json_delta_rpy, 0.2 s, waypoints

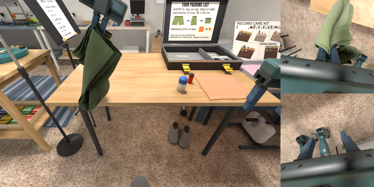R 340 -320 966, 0 1 -100, -18 -98 -1, 68. L 517 138 1092, 0 47 -88, 0 -88 -47, 8. Base. Head 0 38. Camera 116 0 1188, 79 0 -62, 0 -100 0

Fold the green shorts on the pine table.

{"right": {"position": {"x": -0.1, "y": -0.2, "z": 16.1}}, "left": {"position": {"x": -0.1, "y": -0.4, "z": 0.3}, "rotation": {"roll": 0.2, "pitch": 0.0, "yaw": -0.2}, "grip": 0.04}, "base": {"forward": -0.6, "left": -0.6, "turn_left": 0.0}, "head": {"pan": 1.0, "tilt": -0.4}}
